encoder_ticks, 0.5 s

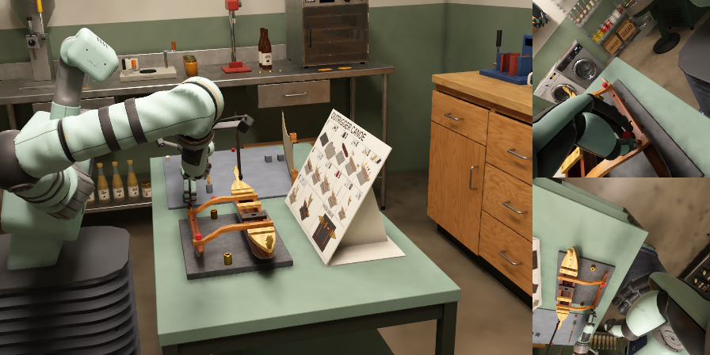R joints 66 124 -41 92 -59 123 -94, 404 -386 318, 31 93 -20, -42 -5 -90, 20, tips 13 23 105, 20 55 105, 5 56 105. L joints 94 53 -60 127 113 -74 27, 380 1 103, -2 5 -100, -1 100 5, 8, tips 13 -27 104, 20 -47 105, 5 -48 105. Torso joints 133. Base. Camera 329 -1427 626, 16 93 -32, 98 -19 -5
2805,3458,1577,3090,1375,3451,978,20,13,23,105,20,55,105,5,56,105,3112,2654,1363,3497,3337,1201,2351,8,13,-27,104,20,-47,105,5,-48,105,133,0,0,2048

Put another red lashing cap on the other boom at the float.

2804,3457,1577,3090,1375,3451,977,20,13,23,105,20,55,105,5,56,105,3096,2651,1357,3500,3313,1209,2349,0,13,-33,102,20,-45,104,5,-44,104,133,0,0,2048
